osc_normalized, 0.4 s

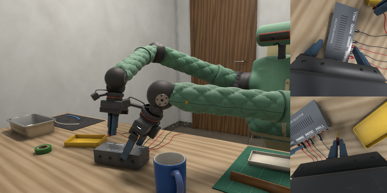R 972 -368 66, 22 3 -97, 10 -100 -1, 8. L 1018 -206 52, 17 -49 -86, -94 -33 0, 97. Camera 1499 317 336, -72 -68 -16, -68 73 -5

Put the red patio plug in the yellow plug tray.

[0.064, -0.401, -0.003, 0.001, 0.079, -0.412, 1.00, -0.045, 0.115, 0.435, 0.000, 0.000, 0.000, -0.76]
